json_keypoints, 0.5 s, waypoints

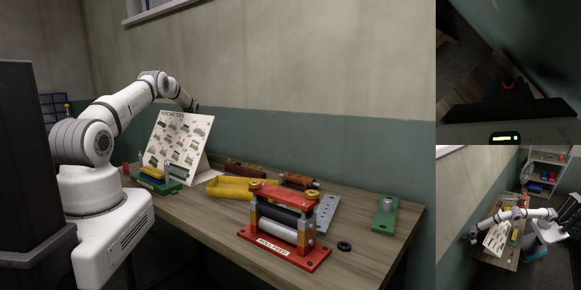R 877 -19 54, 37 12 -92, 31 -95 0, 40. Base. Camera -494 -453 402, 95 20 -25, 20 -98 -5
{"arm": {"points": [832.9, -33.6, 164.9, 867.7, 9.0, 54.1, 886.0, -47.9, 54.1]}, "base": [0.0, 0.0, 0.000]}

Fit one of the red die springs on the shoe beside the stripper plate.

{"arm": {"points": [832.8, -33.1, 153.9, 873.8, -9.5, 43.2, 879.9, -28.5, 43.2]}, "base": [0.3, 0.0, 0.000]}
